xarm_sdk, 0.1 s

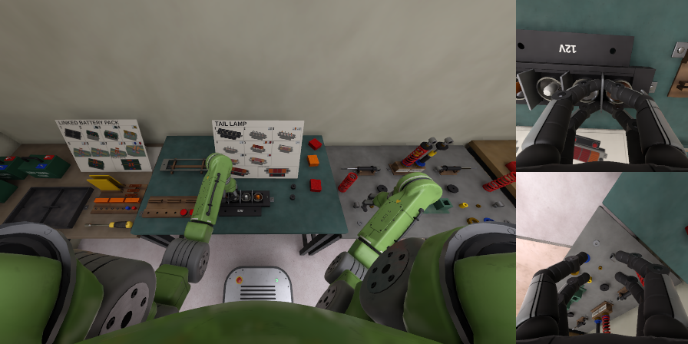R 358 -472 126, 11 -11 -99, 76 65 2, 39, tips 18 -28 147, 18 27 147, -18 28 147, -18 -28 147. L 467 139 48, 0 1 -100, -3 100 1, 0, tips 19 7 146, 18 -7 146, -18 -8 146, -18 6 146. Base. Head 0 57. Camera 102 -2 814, 55 0 -84, 0 -100 0
right.set_servo_cartesian([357.7, -472.1, 125.7, 179.1, 8.9, 130.1])
right.set_gripper_position(263)
right.move_thumb(18.1, -27.8, 146.8)
right.move_index(18.4, 27.3, 146.9)
right.move_middle(-18.4, 28.1, 147.0)
right.move_ring(-18.4, -27.9, 146.9)
left.set_servo_cartesian([466.7, 139.1, 47.5, 179.6, 0.0, -178.3])
left.set_gripper_position(0)
left.move_thumb(18.7, 7.3, 145.8)
left.move_index(18.4, -6.7, 146.2)
left.move_middle(-18.4, -7.6, 145.8)
left.move_ring(-18.4, 6.4, 146.2)
base.move(0.0, 0.0, 0.0)
head.move(-0.1, 56.9)

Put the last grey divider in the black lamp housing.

right.set_servo_cartesian([370.8, -459.4, 122.8, 179.1, 8.2, 138.6])
right.set_gripper_position(444)
right.move_thumb(18.1, -42.8, 146.8)
right.move_index(18.4, 43.2, 146.9)
right.move_middle(-18.4, 43.1, 147.0)
right.move_ring(-18.4, -42.9, 146.9)
left.set_servo_cartesian([466.5, 138.6, 47.0, 179.6, -0.1, -178.3])
left.move_thumb(18.7, 8.3, 145.8)
left.move_index(18.4, -7.7, 146.2)
left.move_middle(-18.4, -8.6, 145.8)
left.move_ring(-18.4, 7.4, 146.2)
base.move(0.1, 0.0, 0.0)
head.move(0.0, 56.8)
